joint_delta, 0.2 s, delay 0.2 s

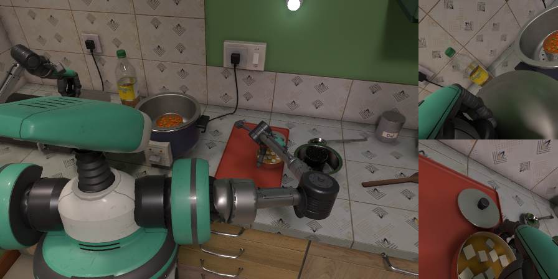R joints 28 81 -31 107 43 -69 73, 490 -475 26, 1 0 -100, 74 -68 1, 96, tips 15 -19 120, 21 121 114, 4 119 118, -13 108 120, -28 103 103. L joints 83 52 -41 102 75 -95 15, 525 228 301, 2 3 -100, -91 41 -1, 15, tips 15 -28 124, 21 -58 124, 4 -59 125, -12 -56 121, -27 -57 110. Torso joints 265. Base. Camera -441 -244 879, 78 0 -63, -2 -100 -2

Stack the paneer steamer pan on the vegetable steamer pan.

R502495500498503496496500t500514504i500502499m500502499r500504498l500495503 L501500500500500499500485t496487496i500500500m501512494r500506497l500499500 B500500500
